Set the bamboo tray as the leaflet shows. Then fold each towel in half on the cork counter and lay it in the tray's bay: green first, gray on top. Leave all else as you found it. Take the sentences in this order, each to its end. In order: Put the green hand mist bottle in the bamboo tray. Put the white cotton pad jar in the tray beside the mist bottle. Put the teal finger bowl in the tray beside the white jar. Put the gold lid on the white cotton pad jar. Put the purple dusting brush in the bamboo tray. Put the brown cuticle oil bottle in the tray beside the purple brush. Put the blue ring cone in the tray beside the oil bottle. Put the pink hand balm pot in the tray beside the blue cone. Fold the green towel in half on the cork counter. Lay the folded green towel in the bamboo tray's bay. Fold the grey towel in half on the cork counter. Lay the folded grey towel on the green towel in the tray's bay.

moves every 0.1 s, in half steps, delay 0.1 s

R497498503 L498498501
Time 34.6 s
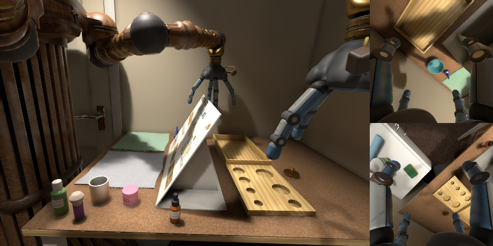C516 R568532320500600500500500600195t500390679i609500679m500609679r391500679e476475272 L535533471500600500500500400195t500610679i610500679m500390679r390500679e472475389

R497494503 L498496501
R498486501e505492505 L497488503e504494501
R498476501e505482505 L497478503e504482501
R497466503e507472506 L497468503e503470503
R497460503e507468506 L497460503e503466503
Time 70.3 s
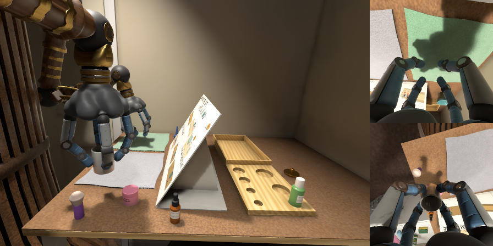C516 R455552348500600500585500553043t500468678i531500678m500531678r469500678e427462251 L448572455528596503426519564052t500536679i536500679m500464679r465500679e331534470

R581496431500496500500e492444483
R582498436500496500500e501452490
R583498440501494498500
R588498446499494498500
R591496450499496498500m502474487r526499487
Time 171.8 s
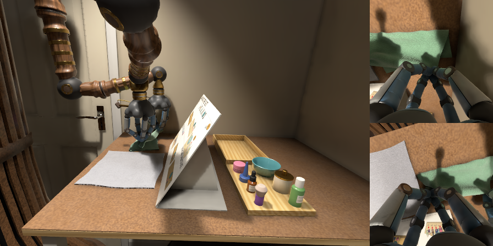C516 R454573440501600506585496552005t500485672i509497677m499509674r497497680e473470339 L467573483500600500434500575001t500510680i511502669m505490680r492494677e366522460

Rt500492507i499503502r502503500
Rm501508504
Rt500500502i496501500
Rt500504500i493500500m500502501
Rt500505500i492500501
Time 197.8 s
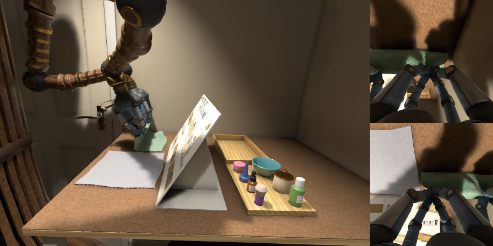C516 R450565443538592500565473571001t500490679i511500677m501511678r489505678e475463360 L450565483538593500434527570010t500510678i515498679m502481677r489497678e321516469

hold
hold
R519502497500498508500e510486486 L519502499502500509500
R540506497500498516500e514482471 L539506501502500515500
R558512493500500521500e515484461 L556510499501500519500
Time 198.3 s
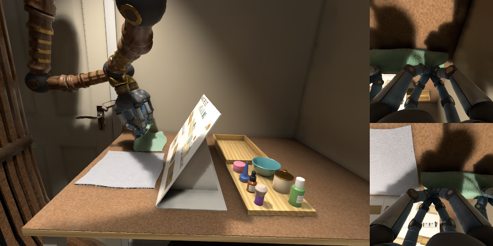C516 R454566443533594500566477571001t500490679i511500677m501511678r489505678e476462357 L454566483533594500433523570009t500510678i515498679m502481677r489497678e329518468

R562518494500500523500e511488460 L563514497500500523500
R559520496500500523500e507494467 L559518498502500523500
R553522496500500521500e503498474 L550522499502498521500m498533476
R545528496502500521500e500504479 L544526500502498521500i461502470
R538530496502500521500 L537528500501500519500
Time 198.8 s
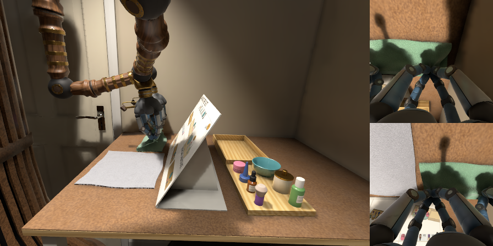C516 R468572443515599500569490571001t500490679i511500677m501510678r489505678e478460350 L467572483515599500429511570009t500510678i515498679m502481676r489497678e353522463

R526534497501500517500 L525532499502500515500
R511534497501500513500 L511532499503498513500
R501530496499500510500 L500528500501500511500
R497526497500500508500 L496524501502500507500
R497516497 L496514501
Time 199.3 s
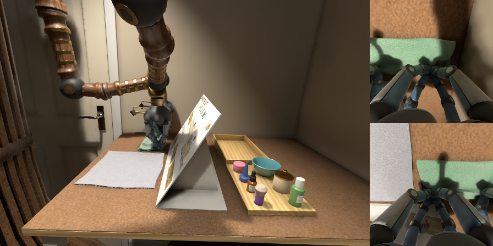C516 R472581443501600500570499571001t500489680i511500677m501510678r489505678e476464349 L472580483501600500429501570009t500510678i515498679m502481676r490497678e369522459

hold
L498500499500500500500
hold
hold
R499498498
hold
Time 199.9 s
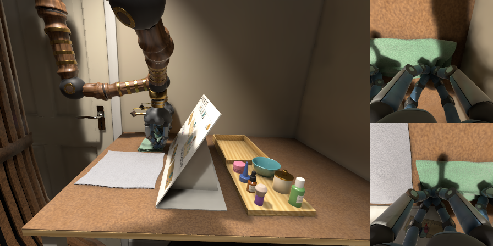C516 R472582443500600500570500571001t500489680i511500677m501510678r489505678e475466349 L472582483500600500429500570009t500510678i515498679m502482676r490497678e370522459

hold
R499500498
Rt500528480i466500474m499466473r536496472 Lt500474481i462502471m498532477r535503471
R497502497500498500500t500517487i479500484m499478483r523496483 L496498499502498501500t500485488i475502481m498522486r523503482
Rt500495496i501500496m499502495r499496495 L496498499502496501500t500505497i497502494m498503497r499503495
Rt500484499i517500501m499517501r484496500 Lt500517500i512502500m498491502r483502501
Rt500482500i519501503m498520503r481496502 Lt500518501i514501501m497488503r481502502
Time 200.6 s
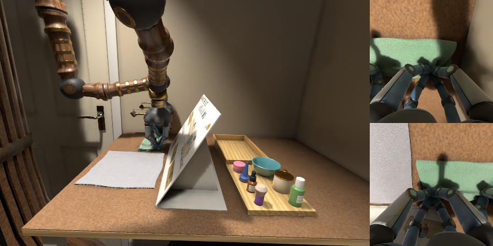C516 R472582443500600500570500572003t500488679i512499676m501510676r488504677e475466349 L472582483500600500428500570011t500513678i516499678m502482676r488498677e370522459

Rt500484501i519500504m499520504r482497504 Lt500517503i516500503m498488504r481501504
R499498498t500494501i508500502m500508502r492499502 L498498499t500508502i507500502m499494502r491501502
Rt500500501i501500501m500502501r499500501 Lm500499501r498500501
Rt500501500i497500499m500498499r502500499 Lt500500499i498500499m500502499r502500499
Rt500507497i489500495m500489495r511500495 Lt500495498i493500497m500507497r507500497
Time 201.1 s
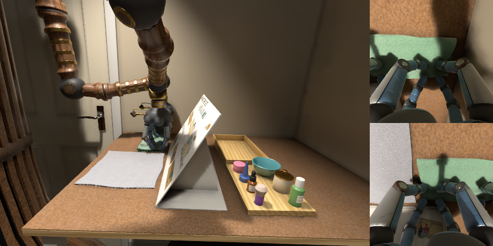C516 R472582442500600500569500572041t500470679i530500679m500530679r470500679e475466349 L471582483500600501428500569042t500532679i530500679m500470679r469500679e370522459

Rt500511494i483500492m500483492r517500492 Lt500492497i489500495m500511495r511500495
Rt500509496i487500494m500487494r513500494 Lt500490496i488500494m500513494r513500494
Rt500503499i495500498m500495498r505500498 Li491500496
Rt500492504i513500506m500512506r487500506 L499498498t500497499i497500499m500503499r504500499
Rt500491505r486500507 Lt500502502i502500502m500497502r498500502
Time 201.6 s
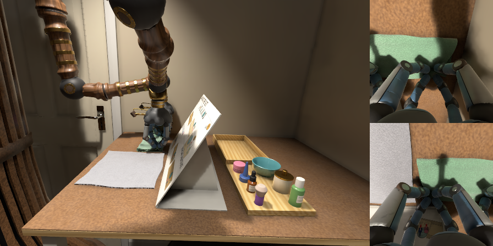C516 R472582443500600500569500572016t500480674i515500672m500515672r485500672e475466349 L471582483500600501428500569019t500522675i518500673m500483673r482500673e370522459

Lt500504502i505500503m500495503r495500503
Ri504500502 Lt500503502i505500503m500495503r495500503
Rm500502501 Li504500502m500496502r495500502
Lt500502501i504500502m500496502r496500502
R496484499501500498500 L496484499501500498500
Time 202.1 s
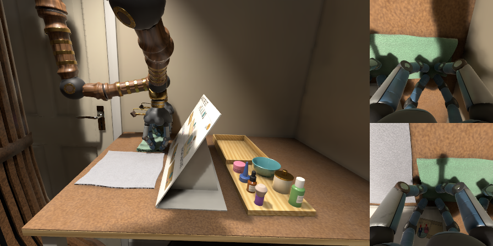C516 R472582443500600500569500572037t500471679i529500679m500528678r472500679e475466349 L472582483500600501428500569027t500525677i522500677m500478676r478500677e370522459

R494462498501500496500t500499500i501500500m500502500r499500500 L494462498499502496500t500501501
R473446501500502494500t500497500i503500500m500504500r497500500 L473446499500502494500t500501501i502500501m500498501r498500501
R445440505498502491500m500503500r497500500e511478505 L445442503500502492500t500503501i505500501m500495501r495500501
R420450511498500491500e505486518 L421452507498502491500t500505500i507500501m500493501r493500501
R409468514500500492500e496502528 L408470512498500491500r494500501
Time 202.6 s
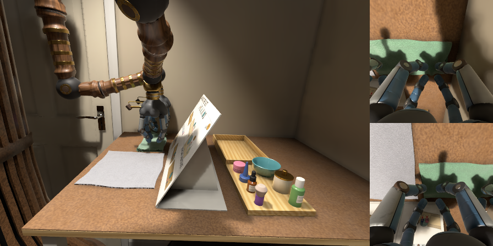C516 R466572443505600500570497571042t500469679i530500679m500531679r470500679e477462348 L466572483505600501429503570033t500527678i526500678m500475678r474500678e362522461

R420486513500500494500e492510529 L420486511500500494500t500503500
R444492507499500496500e494508523 L444492507499500496500
R472494503 L470496502i501500500m500499500
R492498498
R501500496500500500500
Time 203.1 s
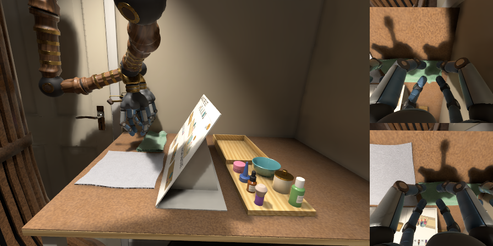C516 R449567446510599500570493571044t500468679i531500679m500531679r469500679e476463354 L449567486511599500429508570043t500532679i531500679m500469679r469500679e341521466

hold
hold
hold
R494498498 L494498498
R494498498 L494498500
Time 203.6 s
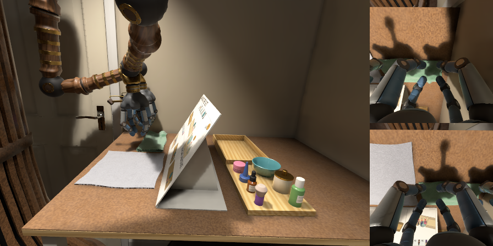C516 R449567446510599500570493571044t500468679i531500679m500531679r469500679e476463354 L449567485510599500429507570043t500532679i532500679m500469679r469500679e342521466

hold
hold
R499500498 L499500498
R501512498 L503512497
R505528497500502500500 L507526498
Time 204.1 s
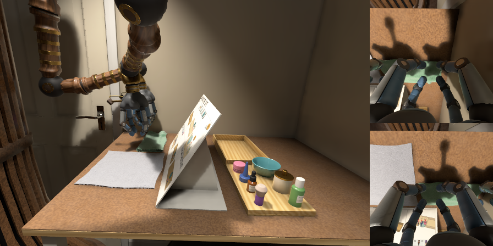C516 R449567446510599500570493571044t500468679i531500679m500531679r469500679e476463354 L448567486510599500429507570043t500532679i532500679m500469679r469500679e341521466

R509542496 L511540497500502500500
R509550498e488518505 L511550497
R505550497e488518507 L509548496501502498500
R501542496502502499500e489518503 L505540497
R499530498 L499528498
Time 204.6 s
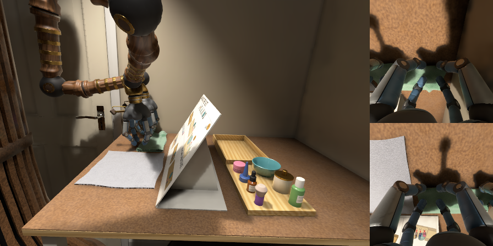C516 R451580446510599499571493570044t500468679i531500679m500531679r469500679e473468355 L452580486510599500430507571043t500532679i532500679m500469679r469500679e342521466

R499518498 L497518497
R499508498 L497508497
hold
L499500498
Rr499500500
Rt500503500i497500500m500498500r502500500 Lt500498500i497500500m501502500r503500500
Rt500506500i495500500m500496500r504500500 L499502498t500496500i495500500m501504500r505500500
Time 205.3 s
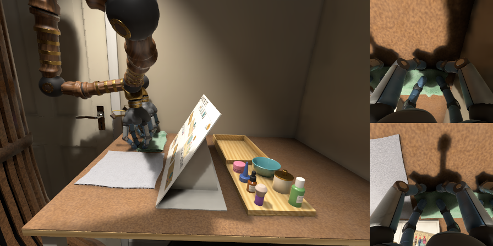C516 R451583446511599500571492570043t500468679i531500679m500531679r469500679e471470355 L452583485511599500430508571043t500532679i532500679m499469678r468500679e342521466

R499502498 L499504498t500496500r505500500
Rt500506500i495500500m500495500r505500500 Lt500496500i495500500m500505500r506500500
Rt500506500i495500500m500495500r505500500 Lt500496500i495500500m500505500r501499499
Rt500506500i495500500m500494500r506500500 Lt500496500i495500500m500505500
Rt500506500i494500500m500494500r506500500 Lt500496500i495500500m500506500
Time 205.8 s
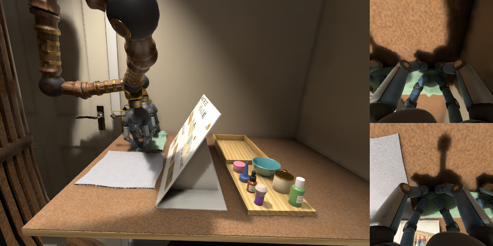C516 R451583446511599500571492570032t500476679i526500679m500528679r472500679e471470355 L452583486511599500430508571034t500526679i526500679m500472679r471501680e342521466

Rt500506499i494500499m500493499r507501499 Lt500496500i495500500m500506499
Rt500506500i494500500m499497499r507501499 Lt500496500i494500500m500502499r500499500
Rt500506500i494500500r508501499 Lt500496500i494500500
Rt500505500i495500500r507500499 Lt500495500i494500499
Rt500506500i493500500r502500499 Lt500495500i493500499
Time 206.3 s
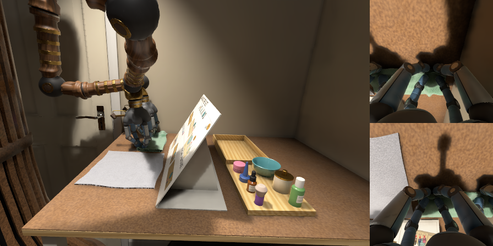C516 R451583446511599500571492570020t500486679i518500680m501526680r477500681e471470355 L452583485511599500430508571026t500519679i518500680m500474679r471500679e342521466

Rt500506500i493500499 Lt500495500i494500499
Rt500506500i493500499 Lt500495500i494500499
Rt500507500i492500499 Lt500495500i494500499
Rt500508500i492500500 Lt500495500i494500500
Ri491499500 Lt500494499i494500499
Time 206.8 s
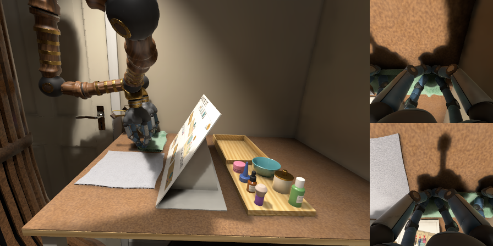C516 R451583446511599500571492570014t500492681i512501681m500526680r477501680e471470355 L452583485511599500430508571019t500512679i512500680m500474679r470500679e341521466

Rt500509496i486498496m500492496r508499496 Lt500494499i492500501
Rt500520488i474498482m500476487r524499487 Lt500493499i491500499
Rt500531480i461498468m500463477r537499476 Lt500493500
Rt500535476i456497460m500459472r540500471 Lt500491499
Rt500534477i456497462 Lt500485492i480501490m500516493r514501494
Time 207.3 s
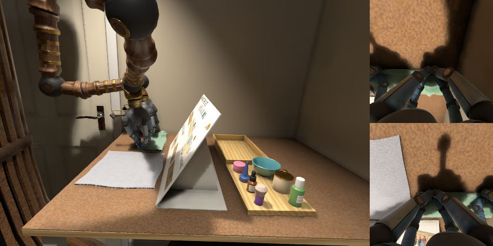C516 R451583446510599501571492570008t500495681i510503682m500522678r481501679e471470355 L451583485511599500430508571017t500510682i508499683m500474679r470499679e342521466

Ri456498463m500463474r538499472 Lt500476483i463502477m500530483r529501485
Lt500467474i450503463m500540473r538501475
Lt500468476r529500480
Lm502536475r528500481
R501496496499500498500 L502498499
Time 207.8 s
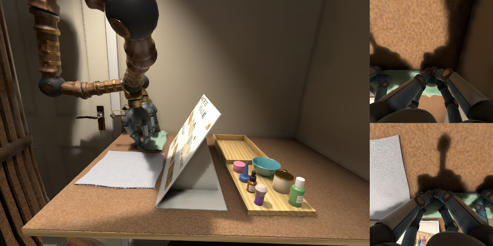C516 R451583446510599501571492570006t500496681i510502681m501521677r481502678e471470355 L451583485510599500430507571008t500507680i505497682m498480677r482500674e342521466

R503484497499500496500 L502484499501500496500
R503470497500500494500 L502470499500500492500
R503462497500500494500 L501462498500500492500
R501462498500500494500 L501462496500500494500
R501470498500500494500t500532478e510482509 L501468496500498494500
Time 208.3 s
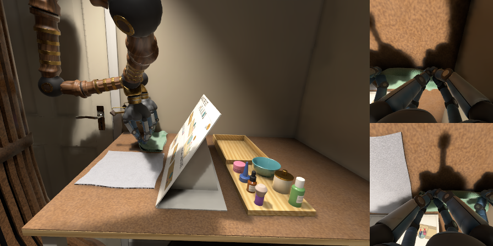C516 R452578446514599500571490570005t500496681i510503681m500521677r482503678e473468355 L452578485514599500431510572007t500507680i505496682m498480677r482500674e340521466

R501482498499500496500r537497473 L501480498
R498492499 L500492500501500498500
hold
R499498498 L499498498
hold
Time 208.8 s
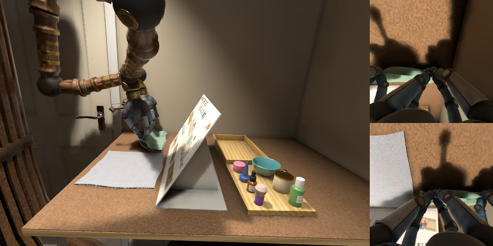C516 R452573446517599500570488570005t500497681i510503681m500521677r482503678e474465356 L453574485517598500431512571008t500507680i505496682m498480677r482499674e339521466

hold
hold
R499500496 L501498498
hold
L501500498
R499500498
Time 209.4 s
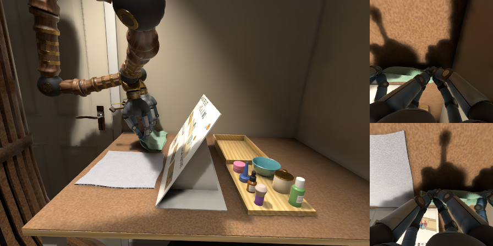C516 R453573446517599500570488570005t500497681i510503681m500521677r482503678e474465355 L453573485517598500431512571008t500507680i505496682m498480677r482499674e339521466

L499498498
hold
hold
hold
hold
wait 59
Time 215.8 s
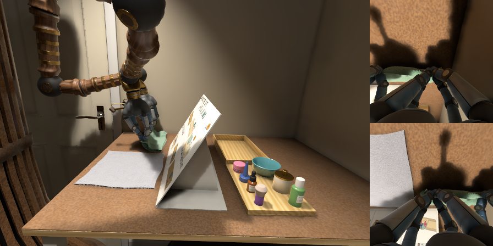C516 R453574446517599500570488570004t500497681i510503681m499520677r483505678e474465355 L453573485517598500431512571008t500507680i505496682m498480677r482499674e340521466

hold
Rm501464475
hold
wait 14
R508478494500500494500 L508478494502500494500
R522456489499500487500 L519456491501500488500
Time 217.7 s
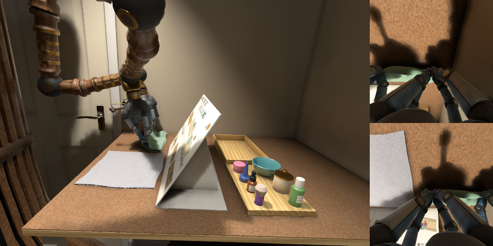C516 R453574446517599500570488570004t500497681i510503681m499520677r484506677e474465355 L453573485517598500431512571008t500507680i505496682m498480677r483499673e340521466

R533434484499500483500e522458494 L531432486499500483500
R542416483500500477500e526446495 L540416482500498477500
R547408482499500475500e526442495 L545408481501498475500
R547408480499500475500e526440495 L545406481499500475500
R547406480499500475500e524440494 L547406480499500475500r527501482
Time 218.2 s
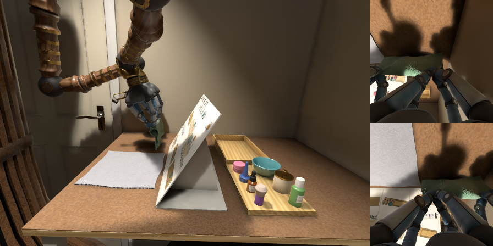C516 R463555443534594500567476571004t500497681i510503681m499520677r484506677e480454353 L463554482534594500433524571008t500507680i505496682m498480677r483499673e341521465

R550406478499500475500e523438492 L548408478501500475500
R550408477498500477500e520440489 L548408476500500477500
R551410475498500477500e518440486 L551408475500500477500
R551410473498500479500e517436482 L551410473500498479500
R552410471498500479500e515438477 L551410473500498479500
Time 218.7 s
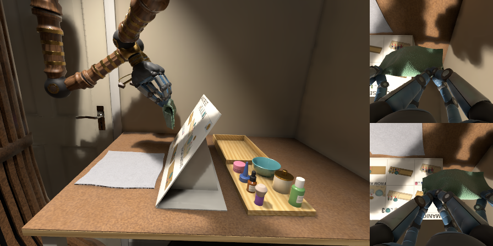C516 R480526437556583501558460571004t500497681i510504681m499521678r484506677e487433349 L480526476556583500441539571007t500507680i505496682m498480677r482499674e354522463

R554410471499502481500e512440472 L552410471500500479500
R554412469499502481500e510436470 L552412469501500482500
R552414469499500481500e509432469 L554412469501500482500
R554414469499500481500e506436464 L554412469499500481500
R556414472499502483500e504438464 L556414470500500484500
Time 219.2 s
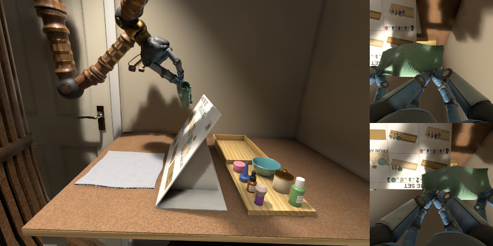C516 R494504430568573501551452571004t500497680i510504681m499521678r484506677e490419341 L494504469568573501447548570007t500507680i505496682m498480677r482499674e369522459

R562418472500502485500e499442460 L562420472500500485500
R575434475499500487500e498448454 L575434475499500487500
R589452479e496458455 L588450481e589466471
R597476486500500500500e495474459 L597476487500500500500e598470469
R604498492501500504500e495492465 L604498493501500504500
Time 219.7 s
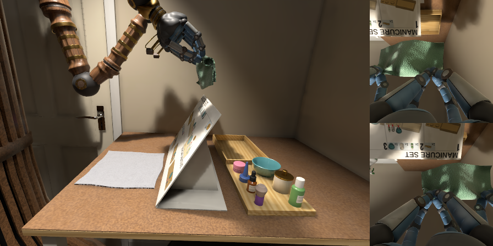C516 R515484424576565500546447571004t500497680i510504681m498521678r484506677e490403330 L515484462576565500453554570007t500507680i505496682m497480677r482499674e392515451

R607506496502500509500e497502474 L607506496500500506500
R606514498501500511500e499510483 L604514500501500511500
R604516500501498511500e500512494 L601516501501500511500
R601518501501498511500e501518502 L602520499499500510500
R598528500501500511500e503526513 L598530500499498510500
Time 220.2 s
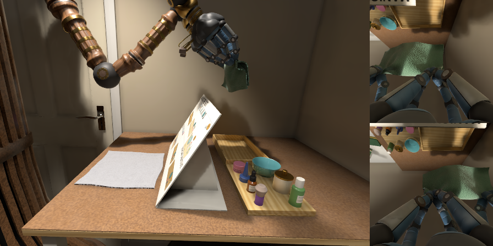C516 R548487423569572500551452571004t500497680i510504681m498521678r485506677e489404325 L548487462569573500449549571007t500507680i505496682m497480677r483499674e422501445

R591542500503500511500e504536522 L591542500501498511500
R577558501503498513500e505546526 L577560501501500511500
R560570500501498511500e504554532 L560570502501500511500
R539584501501498511500e502564532 L537586502499498510500
R525588501501498511500e501562535 L523588500500498508500
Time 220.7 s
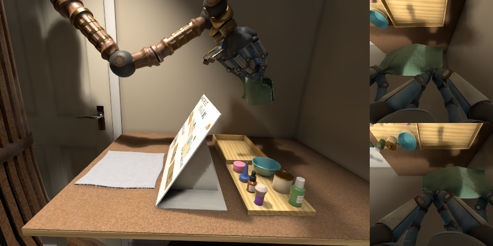C516 R569501423561579500556457571004t500497680i510504681m498521678r485506677e490412330 L569501462560580501443542571007t500507680i505496682m497480677r483499674e434492446

R512594501502498509500e497564532 L510594501500498508500
R505594504502498509500e493566531 L506594502500500508500
R504596501500498508500e492568537 L503598503500500508500
R504598501500500508500e490566545 L503598503500498508500
R504598501500500508500e486566544 L501598502500498508500
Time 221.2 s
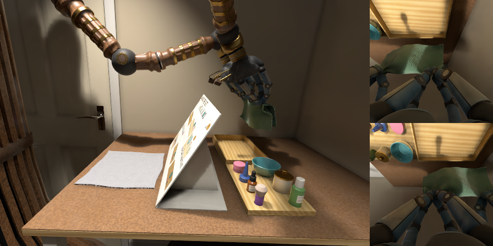C516 R574526423553585501559463572004t500497681i510504681m498520678r485506677e489427337 L574526462553585501439537570007t500507680i505496682m497480677r483499674e435491447

R501594502500498506500e485566548 L499596502500500508500
R496586501501498504500e484562543 L496590501500500506500
R491576502501500504500e481556540 L492580500
R485572500e481554538 L485574500499500502500
R479568500501500502500e480548534 L479570502499500504500
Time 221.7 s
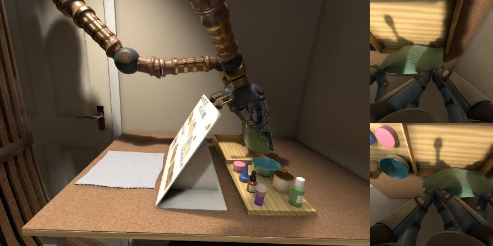C516 R575553423546589501561467572004t500497681i510504681m498520677r485506677e484445348 L575553462547588501436533570007t500507680i505496682m497480677r483499674e436490449

R465562501500500506500e482542526 L464564502500500508500
R452556501501500513500e484536520 L451558499501500513500
R446550500500500516500 L447550498501500517500
R449542498498500520500 L448542500500498521500
R452538499499500525500 L452538501499498525500
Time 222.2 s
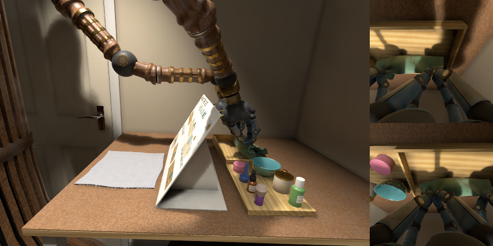C516 R566568423539592501564473572004t500497681i510503681m498520677r485506677e482452350 L565568462539592501434527570007t500507680i505496682m497481677r483499674e434492450

R459530499501500527500 L458534501499500527500
R467524499501500525500 L469524500499500525500
R477516500501500519500 L477514500500500521500
R484506498499500510500 L485504500
L492498500501500504500
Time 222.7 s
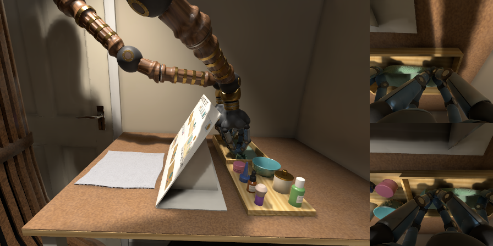C516 R556577423517598501568487572003t500497681i510503681m499520677r485506677e478458356 L555577462518598500429512569007t500507680i505496682m497481677r483499673e440486452

R494496498
R496496499500500500500
hold
hold
hold
